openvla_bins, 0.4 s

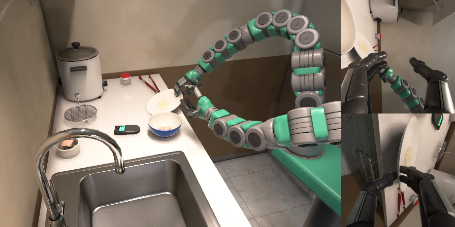R 41 -101 1381, -67 70 25, -67 -42 -61, 0, tips 0 -7 143, 12 8 146, -12 8 145. L 64 -79 1107, -58 -52 63, 7 -80 -60, 48, tips 0 33 146, 12 -32 147, -12 -32 147. Camera 718, 1 -85 -53

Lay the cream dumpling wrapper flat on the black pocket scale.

105 97 96 152 153 86 1 128 128 129 128 128 128 128 128 128 128 128 128 128 128 128 98 128 128 128 128 128 128 128 128 128
